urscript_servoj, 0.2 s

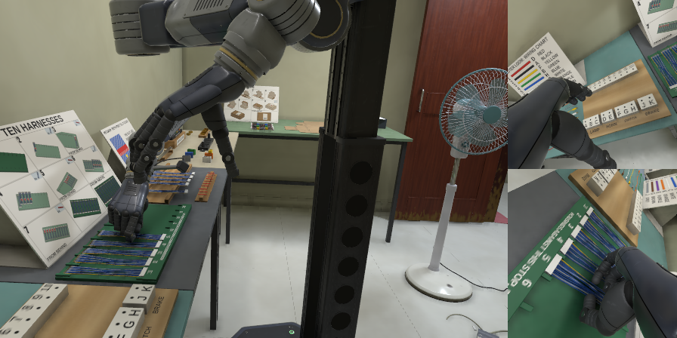R joints 26 50 -104 76 61 -33 -25, 430 43 2, 10 -2 -99, 19 98 0, 8, tips 18 30 107, 18 62 108, 7 44 66, -10 42 59, -21 41 53. L joints -5 85 90 131 -54 -113 -118, 302 381 274, 0 0 -100, -100 0 0, 96, tips 15 12 123, 21 -106 124, 4 -106 125, -13 -107 122, -28 -104 102. Torso joints 655. Base. Camera 307 833 411, -19 -94 -28, -98 19 4
servoj([0.4525, 0.8670, -1.8212, 1.3285, 1.0647, -0.5804, -0.4312]) # right
rq_move(233) # right
set_thumb([0.018, 0.030, 0.107]) # right
set_index([0.018, 0.062, 0.108]) # right
set_middle([0.007, 0.044, 0.066]) # right
set_ring([-0.010, 0.042, 0.059]) # right
set_little([-0.021, 0.041, 0.053]) # right
servoj([-0.0905, 1.4859, 1.5774, 2.2819, -0.9404, -1.9700, -2.0601]) # left
rq_move(0) # left
set_thumb([0.015, 0.012, 0.123]) # left
set_index([0.021, -0.106, 0.124]) # left
set_middle([0.004, -0.106, 0.125]) # left
set_ring([-0.013, -0.107, 0.122]) # left
set_little([-0.028, -0.104, 0.102]) # left
set_torso([0.655])
set_base([0.000, 0.000, 0.0000])

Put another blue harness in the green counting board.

servoj([0.4541, 0.8655, -1.8231, 1.3300, 1.0627, -0.5801, -0.4305]) # right
rq_move(241) # right
set_thumb([0.018, 0.032, 0.105]) # right
set_index([0.019, 0.059, 0.106]) # right
set_middle([0.007, 0.045, 0.066]) # right
set_ring([-0.010, 0.041, 0.060]) # right
set_little([-0.021, 0.040, 0.054]) # right
